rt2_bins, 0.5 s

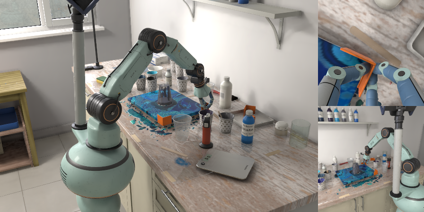R 625 139 971, 36 4 -93, 6 -100 -2, 0, tips 0 -8 145, 5 5 146, -5 5 145. Base. Camera -422 -1382 1800, 40 82 -41, 89 -45 -2

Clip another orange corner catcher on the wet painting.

0 128 128 125 128 128 128 255 128 114 137 146 139 144 111 139 144 128 128 128
